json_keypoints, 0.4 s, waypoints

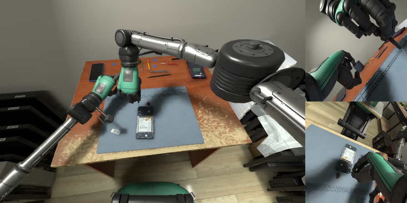R 481 62 847, 16 -11 -98, -97 16 -17, 0, tips 16 37 124, 21 50 122, 4 48 119, -9 33 67, -19 34 62. L 578 161 825, 73 -24 -63, -54 37 -76, 10, tips 17 -29 107, 18 -65 108, 7 -44 74, -10 -41 65, -21 -40 59. Base. Head 0 44. Camera 149 0 1257, 60 0 -80, 0 -100 0
{"right": {"points": [461.7, 74.3, 964.8, 490.3, 60.0, 848.7, 470.9, 63.2, 845.2], "thumb": [16.1, 36.9, 124.1], "index": [20.7, 49.8, 121.9], "middle": [4.0, 48.3, 119.4], "ring": [-8.7, 32.8, 67.2], "little": [-19.5, 33.8, 62.2]}, "left": {"points": [489.8, 189.8, 900.6, 569.8, 166.4, 813.0, 586.1, 155.2, 836.1], "thumb": [17.2, -29.0, 106.6], "index": [17.7, -65.1, 107.6], "middle": [6.7, -43.7, 73.6], "ring": [-9.6, -40.7, 65.5], "little": [-20.9, -39.6, 59.3]}, "base": [0.0, 0.0, 0.000], "head": [0.003, 0.766]}

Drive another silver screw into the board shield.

{"right": {"points": [461.9, 74.6, 964.3, 489.8, 59.1, 848.2, 470.5, 63.1, 844.7], "thumb": [16.3, 44.1, 121.8], "index": [20.4, 46.6, 120.8], "middle": [4.5, 45.9, 118.2], "ring": [-8.8, 32.0, 67.8], "little": [-19.0, 33.4, 62.5]}, "left": {"points": [489.8, 189.8, 900.8, 569.8, 166.4, 813.2, 586.0, 155.4, 836.1], "middle": [6.7, -43.7, 73.8], "ring": [-9.6, -40.7, 65.1], "little": [-20.7, -39.5, 59.3]}, "base": [0.0, 0.1, 0.000], "head": [0.004, 0.766]}
